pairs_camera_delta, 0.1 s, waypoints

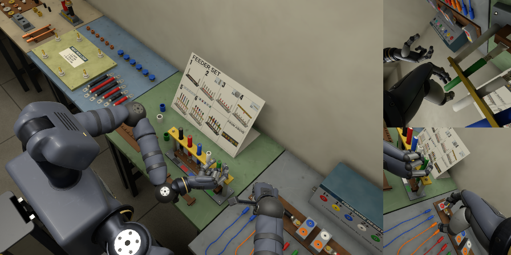R 219 257 1089, 0 60 80, 20 -79 59, 50, tips 15 14 124, 24 79 125, 7 79 125, -10 40 66, -21 39 59. L 98 137 1179, 52 -73 45, -86 -43 29, 27, tips 15 -25 124, 23 -68 126, 6 -68 126, -10 -42 58, -22 -41 52. Base. Camera 2027, 0 -60 -80

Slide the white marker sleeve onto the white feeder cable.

R: position x=+0 y=+0 z=+0 rotation rx=-0.2 ry=+0.6 rz=+0.4 grip=-1 thumb thumb_x=+0 thumb_y=+0 thumb_z=+0 index index_x=+0 index_y=+0 index_z=+0 middle middle_x=+0 middle_y=+1 middle_z=+0 ring ring_x=+0 ring_y=+0 ring_z=+0 little little_x=+0 little_y=+0 little_z=-1 | L: position x=+0 y=+0 z=+0 rotation rx=+0.0 ry=+0.2 rz=-0.3 grip=+2 thumb thumb_x=+1 thumb_y=+1 thumb_z=+0 index index_x=+0 index_y=-1 index_z=+0 middle middle_x=+0 middle_y=-2 middle_z=+0 ring ring_x=+0 ring_y=+1 ring_z=+6 little little_x=+1 little_y=+2 little_z=+6 | base forward=+0 left=+0 turn_left=+0.0
